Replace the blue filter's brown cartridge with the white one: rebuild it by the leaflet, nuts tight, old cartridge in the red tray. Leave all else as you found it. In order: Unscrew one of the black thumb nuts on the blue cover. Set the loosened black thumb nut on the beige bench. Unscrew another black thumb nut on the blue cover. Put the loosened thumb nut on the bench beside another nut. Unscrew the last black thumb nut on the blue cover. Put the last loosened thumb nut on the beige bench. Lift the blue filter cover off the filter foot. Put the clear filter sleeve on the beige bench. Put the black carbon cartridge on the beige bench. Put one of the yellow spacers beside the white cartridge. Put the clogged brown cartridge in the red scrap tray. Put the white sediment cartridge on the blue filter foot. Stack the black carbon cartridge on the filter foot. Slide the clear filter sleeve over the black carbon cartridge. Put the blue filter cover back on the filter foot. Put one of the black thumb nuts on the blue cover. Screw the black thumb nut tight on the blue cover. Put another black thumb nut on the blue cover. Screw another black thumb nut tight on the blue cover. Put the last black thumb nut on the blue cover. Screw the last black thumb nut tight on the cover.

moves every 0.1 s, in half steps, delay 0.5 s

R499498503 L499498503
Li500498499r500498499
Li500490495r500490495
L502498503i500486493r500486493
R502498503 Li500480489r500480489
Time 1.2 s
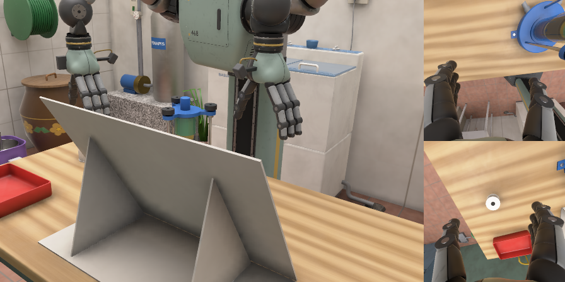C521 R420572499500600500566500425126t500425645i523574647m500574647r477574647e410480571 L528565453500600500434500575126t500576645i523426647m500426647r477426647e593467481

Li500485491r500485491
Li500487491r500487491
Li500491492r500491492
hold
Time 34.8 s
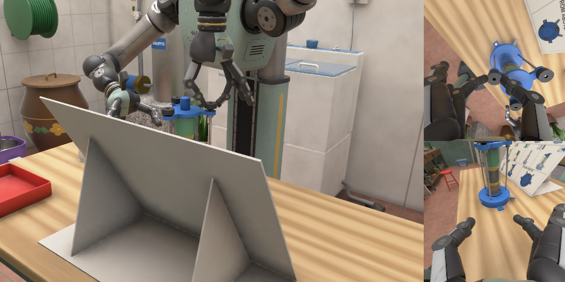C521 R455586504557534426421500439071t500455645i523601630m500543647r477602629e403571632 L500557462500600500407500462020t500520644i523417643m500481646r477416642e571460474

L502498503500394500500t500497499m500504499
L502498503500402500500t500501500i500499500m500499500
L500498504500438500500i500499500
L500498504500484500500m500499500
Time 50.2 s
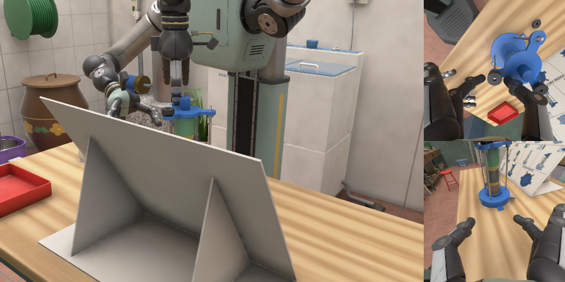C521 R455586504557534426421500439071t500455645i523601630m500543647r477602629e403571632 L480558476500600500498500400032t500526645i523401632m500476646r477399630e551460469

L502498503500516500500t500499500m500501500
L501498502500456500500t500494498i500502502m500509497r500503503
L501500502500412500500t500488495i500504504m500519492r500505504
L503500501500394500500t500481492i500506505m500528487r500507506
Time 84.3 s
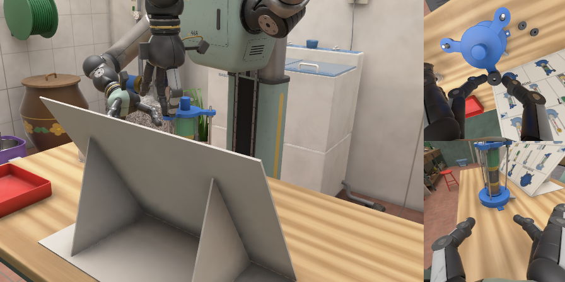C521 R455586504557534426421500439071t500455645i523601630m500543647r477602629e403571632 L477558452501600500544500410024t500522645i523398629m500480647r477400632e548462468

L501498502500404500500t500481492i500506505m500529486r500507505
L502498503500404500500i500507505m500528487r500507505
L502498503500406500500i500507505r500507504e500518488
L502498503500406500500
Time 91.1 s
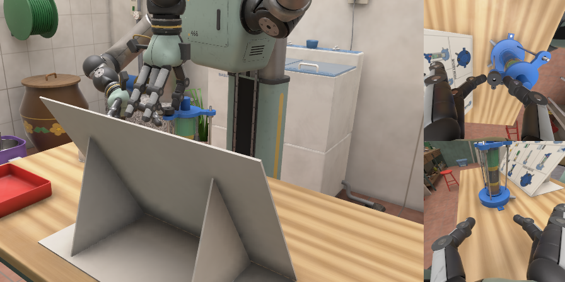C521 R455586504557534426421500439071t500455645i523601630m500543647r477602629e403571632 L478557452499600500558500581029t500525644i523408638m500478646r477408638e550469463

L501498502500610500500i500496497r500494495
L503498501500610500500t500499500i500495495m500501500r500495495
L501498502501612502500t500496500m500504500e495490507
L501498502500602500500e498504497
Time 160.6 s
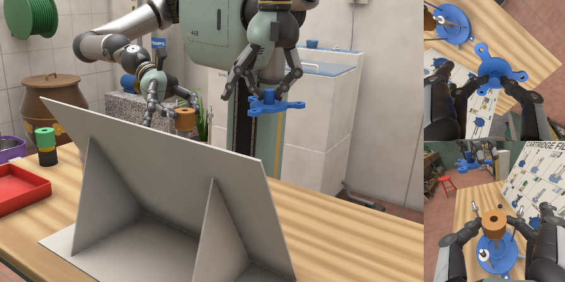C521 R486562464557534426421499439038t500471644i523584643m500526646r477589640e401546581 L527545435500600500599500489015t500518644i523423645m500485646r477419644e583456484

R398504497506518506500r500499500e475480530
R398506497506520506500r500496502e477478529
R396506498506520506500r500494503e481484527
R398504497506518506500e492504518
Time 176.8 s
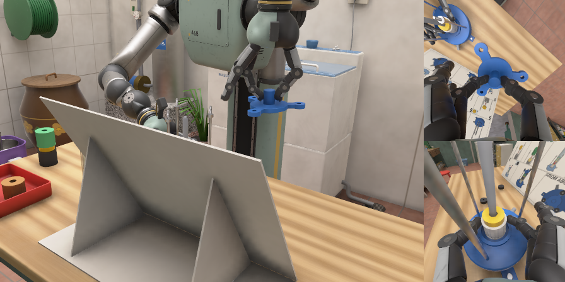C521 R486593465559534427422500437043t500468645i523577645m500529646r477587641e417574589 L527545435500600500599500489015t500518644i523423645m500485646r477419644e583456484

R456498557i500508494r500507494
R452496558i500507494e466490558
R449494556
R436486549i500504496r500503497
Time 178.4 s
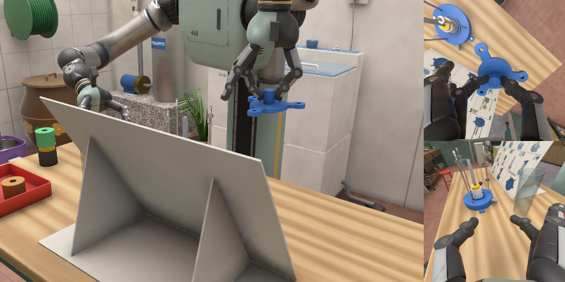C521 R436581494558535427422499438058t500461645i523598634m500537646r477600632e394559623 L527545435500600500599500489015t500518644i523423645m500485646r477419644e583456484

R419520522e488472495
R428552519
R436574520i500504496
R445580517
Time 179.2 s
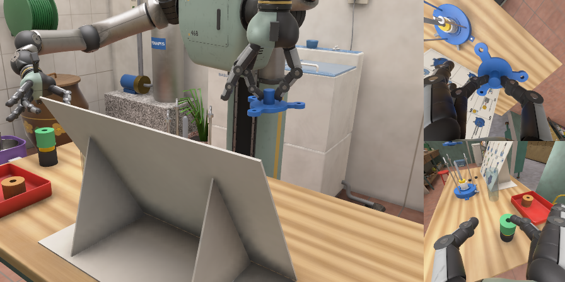C521 R395577504558534426421499438058t500461645i523599632m500537646r477600632e387546627 L527545435500600500599500489015t500518644i523423645m500485646r477419644e583456484

R499504503
hold
hold
hold
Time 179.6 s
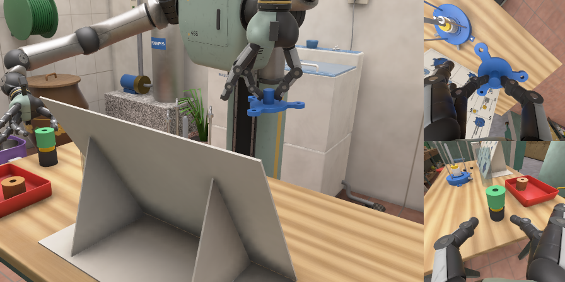C521 R384593507558534426421500438058t500461645i523601630m500537646r477600632e388547621 L527545435500600500599500489015t500518644i523423645m500485646r477419644e583456484

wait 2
R503504498
R509510491
R518516479499502498500
R527520467
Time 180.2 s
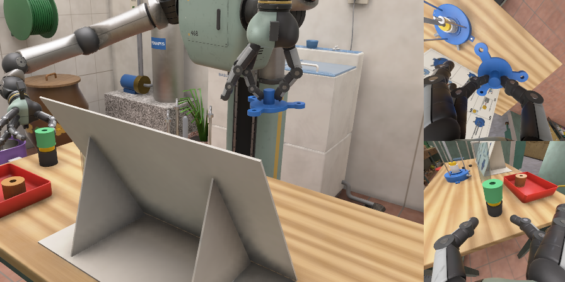C521 R383595507558535426421499438058t500461645i523602629m500537646r477600632e388546620 L527545435500600500599500489015t500518644i523423645m500485646r477419644e583456484

R536516457
R537510455
R533504461
R526502469t500502500m500498500r500503497
R517500481500500500500t500505500m500495500
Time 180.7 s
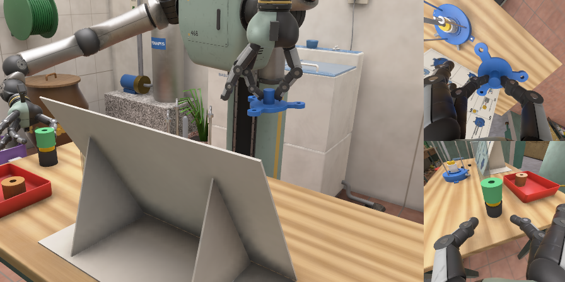C521 R384597505557534426421500439058t500461645i523602629m500537646r477600632e389548618 L527545435500600500599500489015t500518644i523423645m500485646r477419644e583456484

R510498492t500508500m500491500
Rt500510500m500490500
R501498502t500506499i500499501m500491498r500502498
Rt500501500i500500499m500499500r500503497
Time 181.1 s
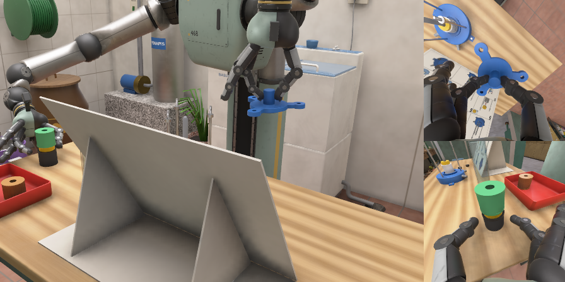C521 R392600495557534425421500439058t500461645i523602629m500537646r477600632e391552612 L527545435500600500599500489015t500518644i523423645m500485646r477419644e583456484

Rt500505499i500499500m500492498
Rt500514497i500495504m500479494r500501499
R501496502t500523493m500467487r500497502
R501490502t500524492i500494504m500466486r500495504
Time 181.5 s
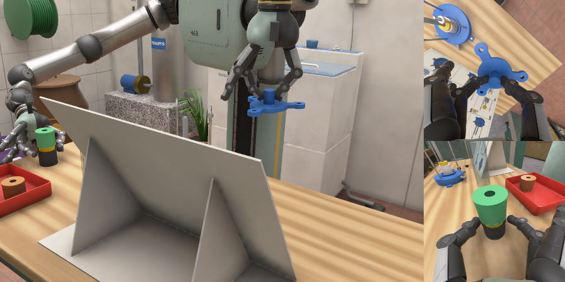C521 R394600492558534426421500439045t500467645i523602629m500530647r477600632e392552610 L527545435500600500599500489015t500518644i523423645m500485646r477419644e583456484

R504480503t500524492i500494505r500494504
R510464501t500522493i500493505m500469487r500496502
R523452496t500521493i500493504m500470488r500498501e492490514
R543444490t500520494i500493504m500471489
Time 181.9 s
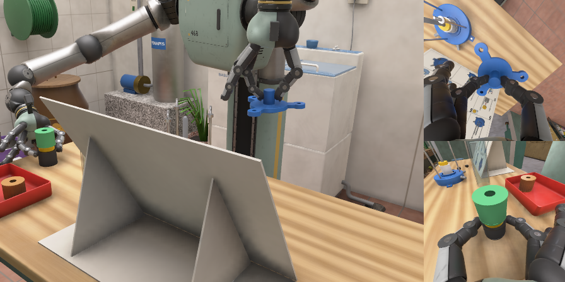C521 R394600492557534426421500439040t500469645i523601630m500527646r477599633e392552610 L527545435500600500599500489015t500518644i523423645m500485646r477419644e583456484

R560440485i500493504r500503498
R576440481
R586440477i500495503r500504498
R589440476i500495503m500472489
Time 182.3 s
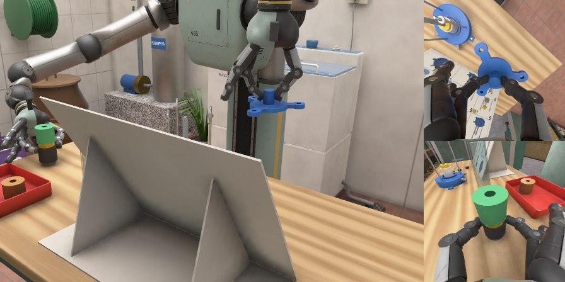C521 R395597492557534425421500439038t500470644i523594636m500526646r477589640e391552611 L527545435500600500599500489015t500518644i523423645m500485646r477419644e583456484

R591440475
R589442476t500519494i500495503m500472490
R588442476e506498469
R589444476r500499501e507496464
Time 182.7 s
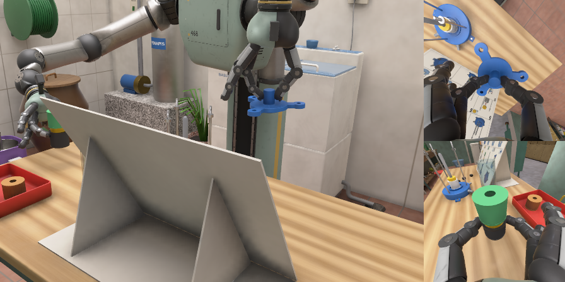C521 R407585488557534426421500439038t500470644i523585641m500526646r477586642e391552615 L527545435500600500599500489015t500518644i523423645m500485646r477419644e583456484

R594448475e511500457
R596456474e514502451
R596460474i500499500r500500499
R597462473
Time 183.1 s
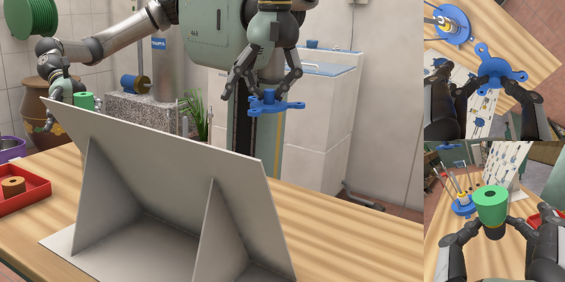C521 R426572482557534426421500439038t500470644i523581644m500526646r477589640e393555612 L527545435500600500599500489015t500518644i523423645m500485646r477419644e583456484

R600464474
R597466473
R596466474
R590468477
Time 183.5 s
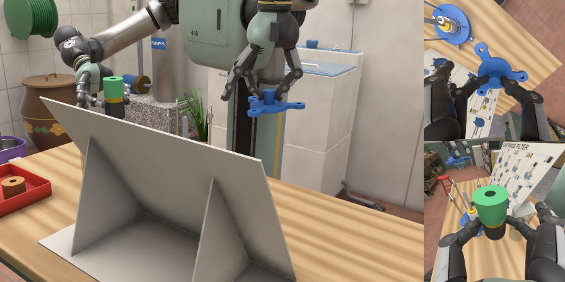C521 R446562476557534426421500439038t500470644i523578645m500526646r477587641e395555603 L527545435500600500599500489015t500518644i523423645m500485646r477419644e583456484

R576472481e529486445
R553480489
R529486495
R514492501
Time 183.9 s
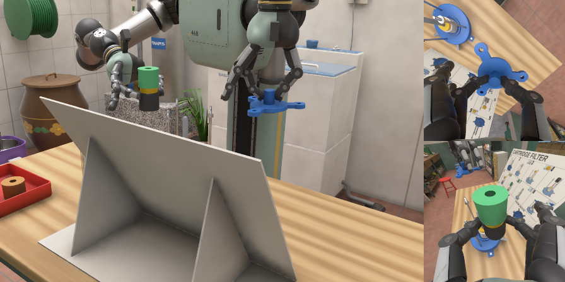C521 R468554470558534426421500439038t500470644i523577645m500526646r477584643e401555590 L527545435500600500599500489015t500518644i523423645m500485646r477419644e583456484

hold
hold
hold
hold
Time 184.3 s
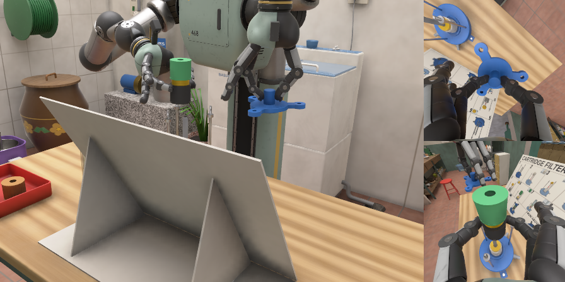C521 R484549465557534426421500439038t500470644i523577645m500526646r477584643e407553579 L527545435500600500599500489015t500518644i523423645m500485646r477419644e583456484

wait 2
R499502503
R499506503
R501512502
R502518503
R502526503
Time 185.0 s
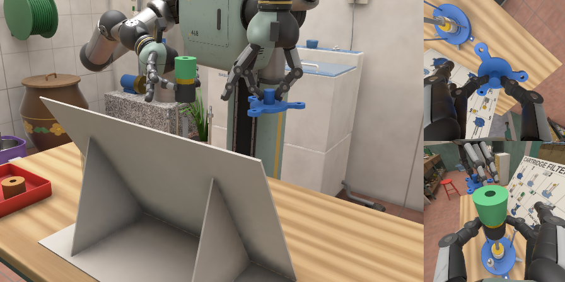C521 R486548465558534426421500439038t500470644i523577645m500526646r477584643e407553577 L527545435500600500599500489015t500518644i523423645m500485646r477419644e583456484

R499528503
R499530503
R499528503
R500532504
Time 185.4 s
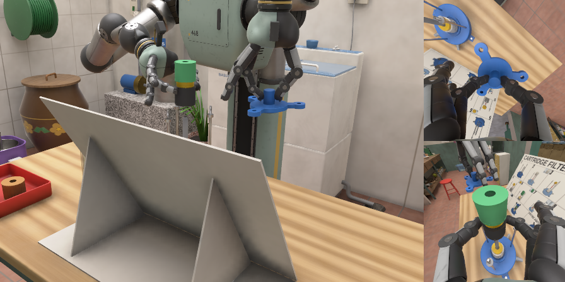C521 R486551464558534426421500439038t500470644i523577645m500526646r477584643e408554578 L527545435500600500599500489015t500518644i523423645m500485646r477419644e583456484

R500536504e503514510
R499544503e504516511
R499550503
R501554502
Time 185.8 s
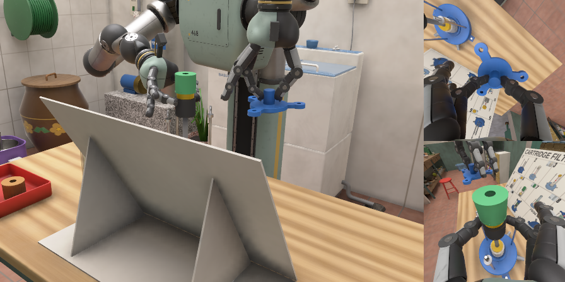C521 R486557464558534426421500439038t500470644i523577645m500526646r477584643e409558580 L527545435500600500599500489015t500518644i523423645m500485646r477419644e583456484

R501556502
R499548503
R500538504
R500522504
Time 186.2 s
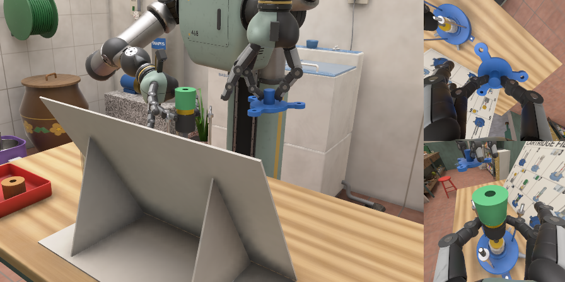C521 R486566464558534426421500439038t500470644i523577645m500526646r477584643e410561582 L527545435500600500599500489015t500518644i523423645m500485646r477419644e583456484

R500510504
R499502503
hold
hold
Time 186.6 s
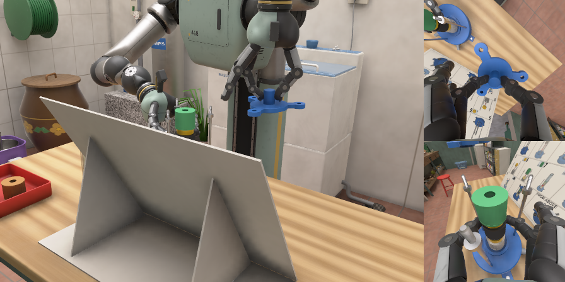C521 R486578464558534426421500439038t500470644i523577645m500526646r477584643e412567585 L527545435500600500599500489015t500518644i523423645m500485646r477419644e583456484

R499498503
hold
hold
hold
hold
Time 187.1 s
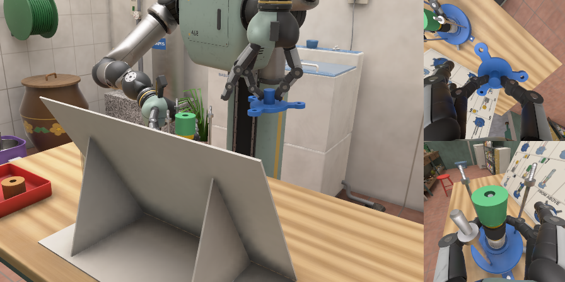C521 R486580464558534425421500439038t500470644i523577645m500526646r477584643e413569586 L527545435500600500599500489015t500518644i523423645m500485646r477419644e583456484

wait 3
R501500502500498500500t500513497m500480494r500504498
R501502502500496500500t500504499m500494499r500501499
Rt500499500m500500501r500499500
Rm500501500r500499501
Rt500499500r500497502
R500500504t500499500m500500499
R496498509t500497500i500505498m500504500r500503498
R491498517t500492500i500512494m500509500r500510493
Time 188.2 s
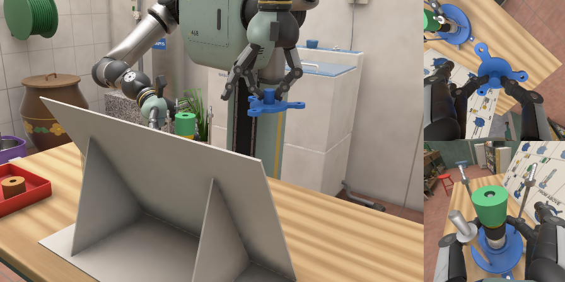C521 R486580464559534426422500438039t500470645i523577645m500527646r477585642e413568586 L527545435500600500599500489015t500518644i523423645m500485646r477419644e583456484

R480498530i500514492m500509500r500513491
R472498541t500495500i500514492m500506500r500511493
R464498550i500513491m500502500r500511491
R459496555i500511492r500508493
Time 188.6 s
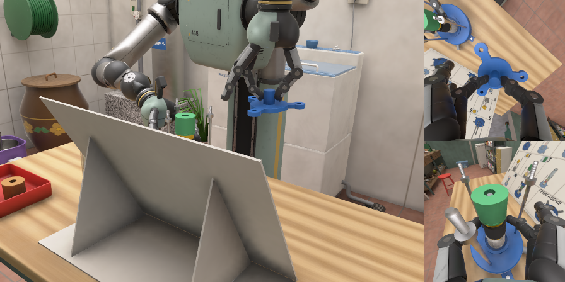C521 R486580464559534427422500438043t500468645i523577645m500529647r477583644e413568586 L527545435500600500599500489015t500518644i523423645m500485646r477419644e583456484

R457498554r500504497e471494555
R459500550500502500500t500498500m500502500r500505495e474494556
R464502538500510500500t500495500i500503497m500505500r500504496e484502550
R468506525500518500500t500494500m500506500r500503497
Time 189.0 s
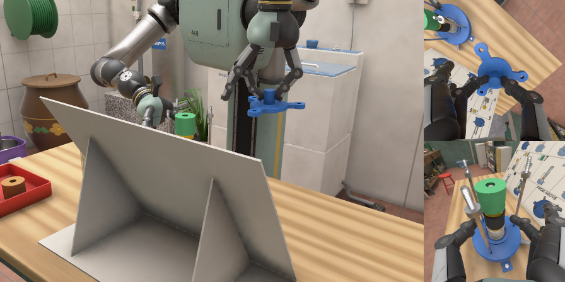C521 R482580470559534427422500438058t500462645i523591638m500537647r477594636e410569592 L527545435500600500599500489015t500518644i523423645m500485646r477419644e583456484

R470510508500526500500
R470514496500532500500i500503497
R472516490500536500500m500501500r500501499
R474518490498538501500
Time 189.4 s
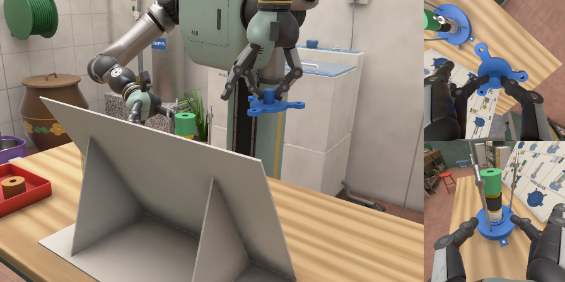C521 R472580481558534426421500438059t500461645i523601631m500537647r477599632e404568604 L527545435500600500599500489015t500518644i523423645m500485646r477419644e583456484

R475516489498538501500
R474516487498538501500e534532504
R476514486500538500500
R474516487500538500500
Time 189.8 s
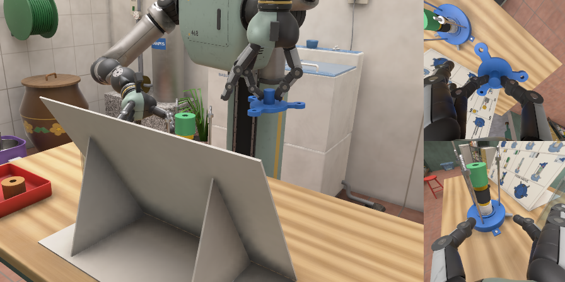C521 R465583483544534417411500454069t500456645i523600632m500543647r477602630e405572612 L527545435500600500599500489015t500518644i523423645m500485646r477419644e583456484

R474516487500538500500
R474516487498538501500
R476516486498538501500e545522466
R473516485498538501500e541514454
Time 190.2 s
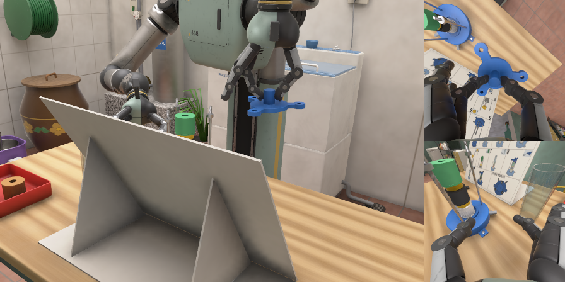C521 R459587479519534408402500480070t500456645i523600632m500543647r477603629e412579615 L527545435500600500599500489015t500518644i523423645m500485646r477419644e583456484

R476514486498536501500
R481512490501530502500
R487506493501522502500
R491502496498514501500
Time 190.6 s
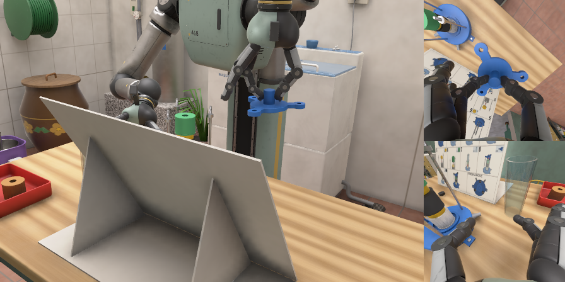C521 R453590476493534406400500507070t500456645i523600632m500543647r477603629e422586613 L527545435500600500599500489015t500518644i523423645m500485646r477419644e583456484

hold
hold
hold
hold
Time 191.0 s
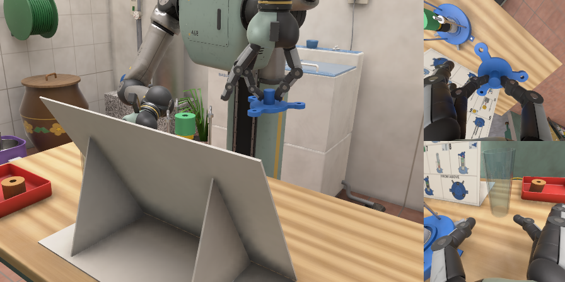C521 R447594473470535411405500532070t500456645i523600632m500543647r477603629e430589604 L527545435500600500599500489015t500518644i523423645m500485646r477419644e583456484

hold
hold
hold
R498504497
